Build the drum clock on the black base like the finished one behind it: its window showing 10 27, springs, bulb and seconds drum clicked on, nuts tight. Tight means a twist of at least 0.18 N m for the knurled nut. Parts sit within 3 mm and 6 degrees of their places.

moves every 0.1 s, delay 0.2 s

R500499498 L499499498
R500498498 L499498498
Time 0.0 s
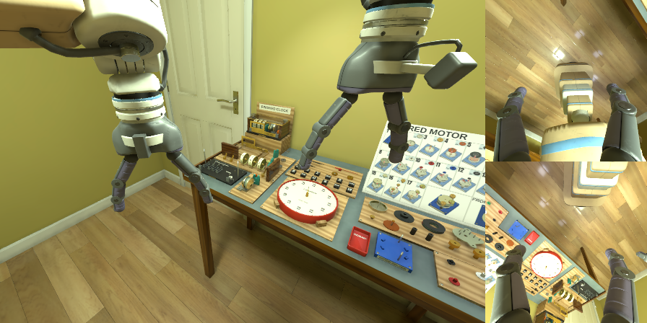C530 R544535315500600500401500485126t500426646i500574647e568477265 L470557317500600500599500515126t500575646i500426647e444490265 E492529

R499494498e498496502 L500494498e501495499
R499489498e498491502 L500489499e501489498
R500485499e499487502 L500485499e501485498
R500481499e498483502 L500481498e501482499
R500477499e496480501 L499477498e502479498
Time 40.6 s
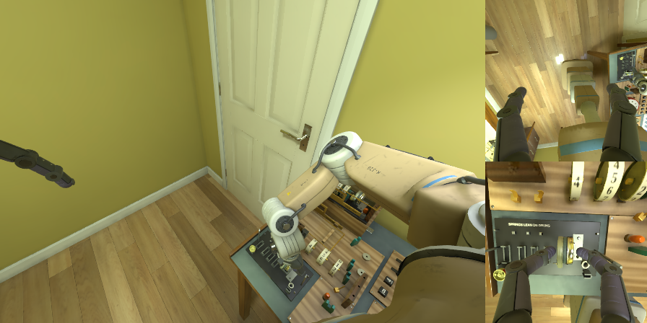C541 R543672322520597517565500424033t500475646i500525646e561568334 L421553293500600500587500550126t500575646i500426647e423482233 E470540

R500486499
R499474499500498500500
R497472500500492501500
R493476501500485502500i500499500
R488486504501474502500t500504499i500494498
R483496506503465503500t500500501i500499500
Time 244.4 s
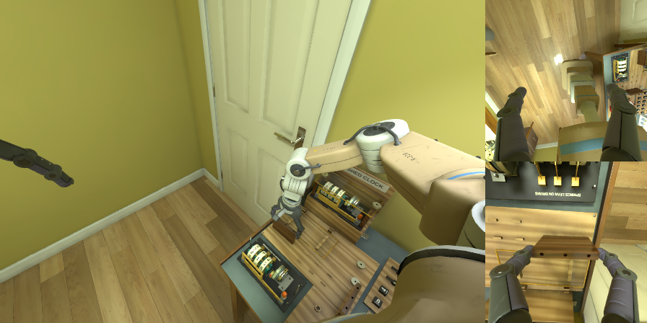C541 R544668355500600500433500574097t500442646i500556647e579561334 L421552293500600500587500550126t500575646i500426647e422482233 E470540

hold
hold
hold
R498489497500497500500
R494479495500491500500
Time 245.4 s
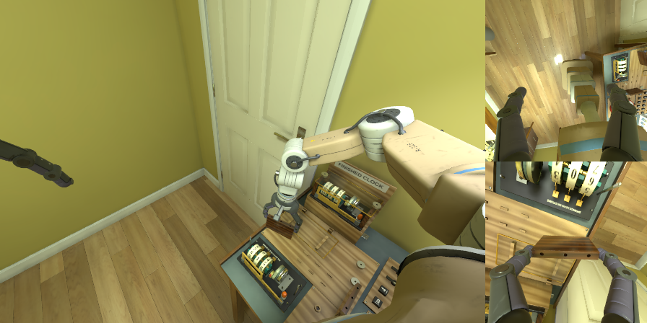C541 R533652349500600501404499528097t500442646i500556647e576551337 L421552293500600500587500550126t500575646i500426647e422482233 E470540

R466464483500453500500e472476505
R467466483500454499500e471479503
R467469483500456499500e470479501
R473485487499465500500
R481503490499475500500
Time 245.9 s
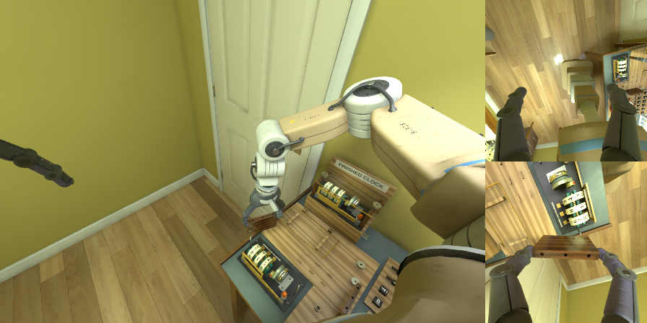C541 R515635341500600501415500447097t500442646i500556647e563539339 L421552293500600500587500550126t500575646i500426647e422482233 E470540

R491518494500486500500
R496524497
R500516498500499500500
R500505498
hold
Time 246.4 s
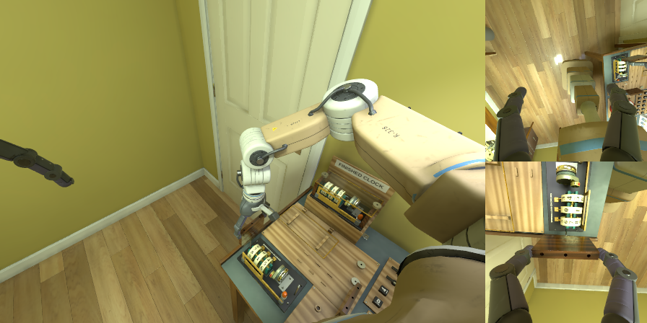C541 R511644339500600500426500432097t500442646i500556647e556543338 L421552293500600500587500550126t500575646i500426647e423482233 E470540

hold
hold
R499499499
R499501499
R500503499
R501504498
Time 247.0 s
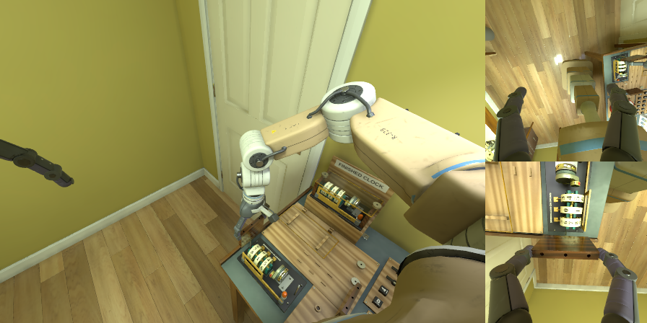C541 R511644339500600500426500432097t500442646i500556647e555544338 L421552293500600500587500550126t500575646i500426647e423482233 E470540

R500504498
R500502498
R500500499
hold
hold
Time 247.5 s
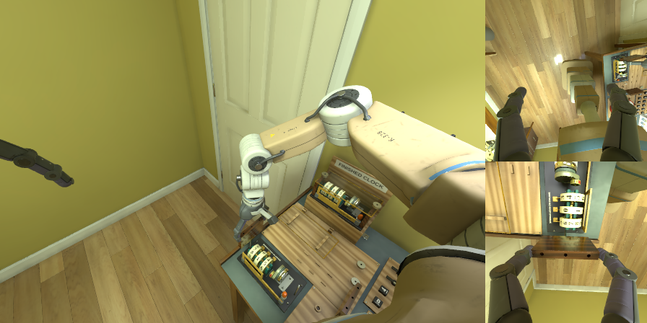C541 R511647339500600500426500432097t500442646i500556647e555545338 L421552293500600500587500550126t500575646i500426647e423482233 E470540

hold
R500507499
R500517499
R500525498
R500527498
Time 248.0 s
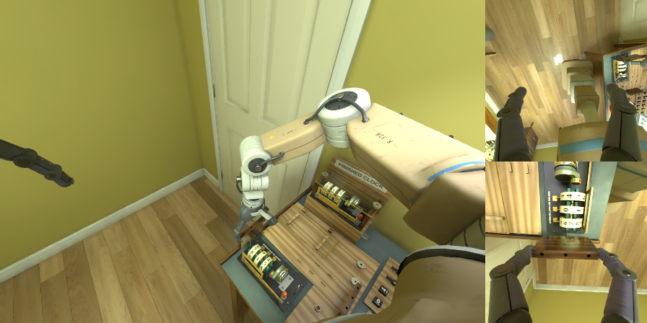C541 R511652340500600500426500433097t500442646i500556647e554548338 L421552293500600500587500550126t500575646i500426647e423482233 E470540

R501525498
R500521499
R500513499
R500508498
R500506498e496504498
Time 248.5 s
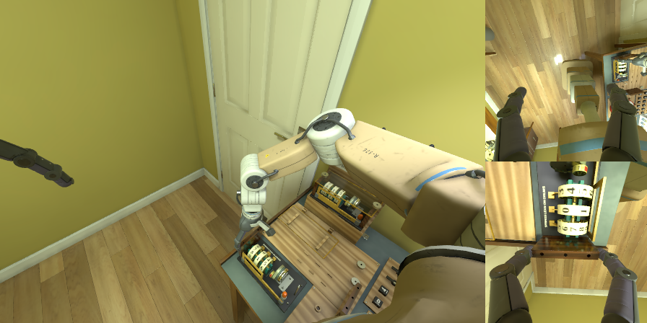C541 R511663339500600500426500432097t500442646i500556647e552557336 L421552293500600500587500550126t500575646i500426647e423482233 E470540

R500506498e495504498
Re496502499
R500499499
hold
hold
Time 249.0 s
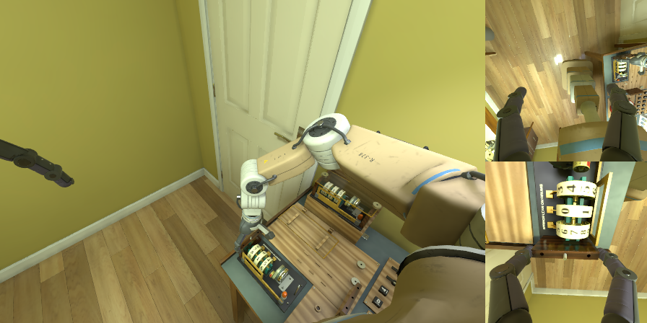C541 R511666339500600500426500432097t500442646i500556647e550558335 L421552293500600500587500550126t500575646i500426647e423482233 E470540

Rt500519501i500471499
Rt500506501i500490501
Rt500499500i500501500
Rt500497500i500503500
Rt500495500i500505500
Rt500495500i500506500
hold
Rt500499500
